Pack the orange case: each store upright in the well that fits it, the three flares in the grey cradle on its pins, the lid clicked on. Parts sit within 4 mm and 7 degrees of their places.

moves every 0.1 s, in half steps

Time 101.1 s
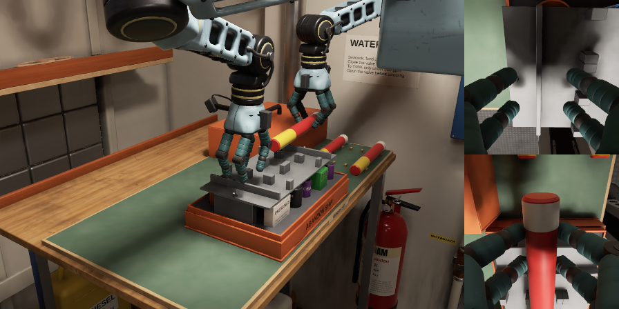C521 R548579509501600501583500444023t519480629i519520630m481520630r481480630e612502542 L504583442496600503556500583044t519530631i519470631m481470631r481530631e476502375

R425506371 L425508386496500495500
R434514380e378534471 L434508397495500496500
R447520397e396530466 L443506412495500496500
R462520423 L458504435
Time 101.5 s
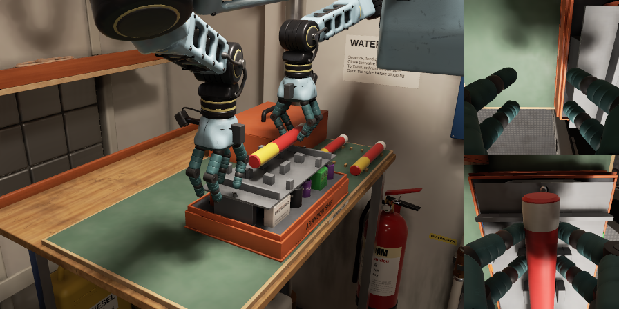C521 R536581490501600501583499444023t519480629i519520630m481520630r481480630e592507538 L493585425499600501556499583044t519530631i519470631m481470631r481530631e479499356

R476518448 L473502456497500498500
R488512472 L486500475
hold
hold
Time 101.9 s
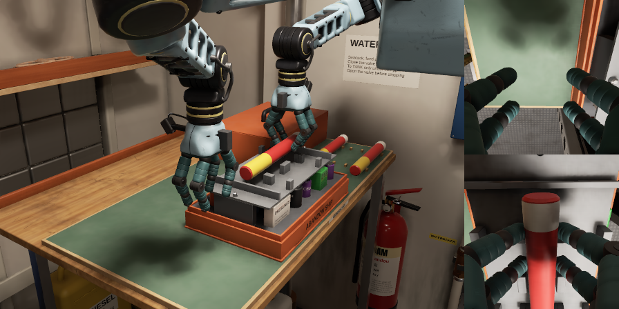C521 R533584483501600501583500444023t519480629i519520630m481520630r481480630e585510535 L489585419500600500556500583044t519530631i519470631m481470631r481530631e481498350

hold
R501498498499500502500
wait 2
R503498500499500502500
L503500502
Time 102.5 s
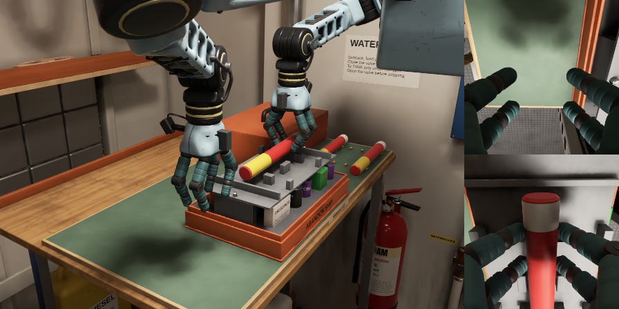C521 R533584483500600500583500444023t519480629i519520630m481520630r481480630e585510535 L489585419500600500556500583044t519530631i519470631m481470631r481530631e481498350

hold
hold
L504498501
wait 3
R503506502
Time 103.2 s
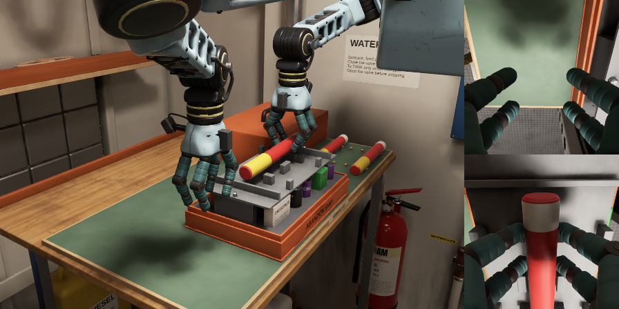C521 R533584483500600500583500444023t519480629i519520630m481520630r481480630e585510535 L489585420500600500556500583044t519530631i519470631m481470631r481530631e481498350

R503516502497500500500
R503526502
R503530502
R503526500
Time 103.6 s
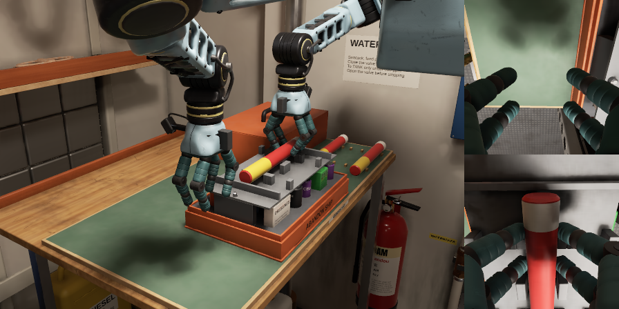C521 R533587483500600499583499444023t519480629i519520630m481520630r481480630e586511535 L489585420500600500556500583044t519530631i519470631m481470631r481530631e481498350

R503520500t500516494r500529485
hold
hold
hold
